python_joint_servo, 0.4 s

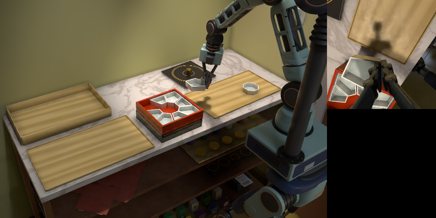R joints -10 22 -6 113 8 41 46, 484 50 962, 6 6 -100, -75 -66 -8, 2. Torso joints 370. Base. Camera -617 995 1830, 69 -44 -58, -54 -84 1
arm.servo_j([-0.173, 0.388, -0.113, 1.973, 0.143, 0.721, 0.810])
arm.gripper.move(0.002)
torso.move(0.370)
base.move(0.000, 0.000, 0.000)

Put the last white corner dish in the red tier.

arm.servo_j([-0.361, 0.462, -0.083, 1.848, 0.110, 0.763, 1.019])
arm.gripper.move(0.000)
